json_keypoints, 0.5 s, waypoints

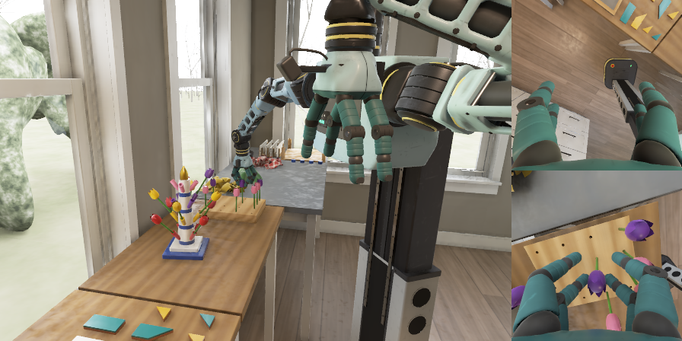R 129 -755 135, -9 -8 -99, -71 71 0, 40, tips 19 -28 131, 19 28 131, -19 19 131, -19 -18 132. L 297 330 502, 0 0 -100, 0 -100 0, 112, tips 19 66 131, 19 -66 131, -19 -66 131, -19 66 131. Base. Camera 537 721 604, -29 -92 -26, -96 30 1
{"right": {"points": [139.2, -744.7, 254.2, 150.3, -776.0, 135.1, 107.6, -733.5, 135.1], "thumb": [18.6, -28.3, 131.2], "index": [18.6, 28.2, 130.8], "middle": [-18.6, 18.6, 131.3], "ring": [-18.6, -18.4, 132.0]}, "left": {"points": [297.5, 329.7, 621.9, 297.2, 264.2, 501.7, 297.2, 395.9, 502.0], "thumb": [18.6, 66.1, 131.0], "index": [18.6, -66.1, 131.0], "middle": [-18.6, -66.1, 131.0], "ring": [-18.6, 66.1, 131.0]}, "base": [0.0, 0.0, 0.000]}

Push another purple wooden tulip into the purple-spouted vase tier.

{"right": {"points": [165.2, -731.6, 333.4, 176.4, -763.0, 214.2, 133.4, -720.1, 214.3], "thumb": [18.2, -28.0, 130.6], "index": [18.6, 28.5, 130.9], "middle": [-18.6, 2.8, 125.5], "ring": [-18.6, -2.9, 126.2]}, "left": {"points": [296.3, 330.2, 622.0, 296.1, 264.5, 501.9, 296.1, 396.2, 502.1]}, "base": [-0.1, 0.0, 0.000]}
